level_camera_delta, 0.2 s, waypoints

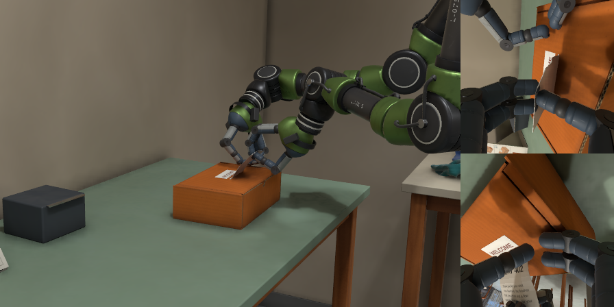R 40 370 1511, -3 89 -45, 82 28 49, 5, tips 0 -12 129, 12 10 131, -12 11 131. L 56 327 1432, -81 46 35, 43 89 -19, 0, tips 0 7 129, 12 -6 131, -12 -6 130. Base. Camera 455, 1 22 98, 100 -3 0

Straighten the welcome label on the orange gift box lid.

R500507498498499501501t500500500i500503502m500500500 L495488503502500504500t500493496i500505497m500505497 B500500500
